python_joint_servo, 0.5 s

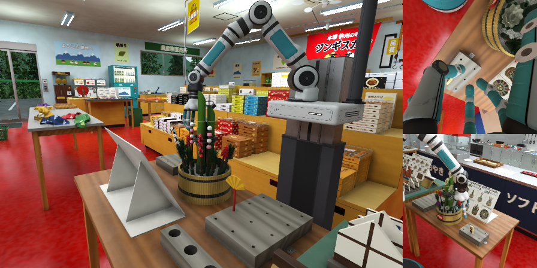R joints 44 32 108 13 40 -41, 457 -333 974, 11 9 -99, 97 -23 9, 30, tips 0 -27 147, 113 -37 129, 12 17 147, -12 17 147, -109 -35 133. Torso joints 761. Base. Camera 1084 580 1190, -58 -78 -22, -80 59 2
arm.servo_j([0.768, 0.555, 1.883, 0.224, 0.691, -0.708])
arm.gripper.move(0.030)
arm.move_thumb(0.000, -0.027, 0.147)
arm.move_index(0.113, -0.037, 0.129)
arm.move_middle(0.012, 0.017, 0.147)
arm.move_ring(-0.012, 0.017, 0.147)
arm.move_little(-0.109, -0.035, 0.133)
torso.move(0.761)
base.move(0.000, 0.000, 0.000)

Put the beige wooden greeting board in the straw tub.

arm.servo_j([0.798, 0.650, 1.767, 0.151, 0.709, -0.773])
arm.gripper.move(0.018)
arm.move_thumb(0.000, -0.017, 0.145)
arm.move_index(0.111, -0.036, 0.131)
arm.move_middle(0.009, 0.011, 0.145)
arm.move_ring(-0.009, 0.011, 0.144)
arm.move_little(-0.113, -0.036, 0.130)
